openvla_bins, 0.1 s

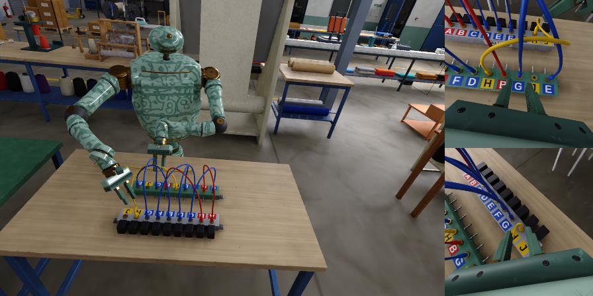R -380 209 963, 43 88 22, -47 42 -78, 28. L -311 104 1146, -6 99 -10, -100 -5 8, 28. Base. Camera 870, 9 -82 -56

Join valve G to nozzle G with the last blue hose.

107 120 128 133 116 139 65 132 116 131 141 144 125 65 128 128 128
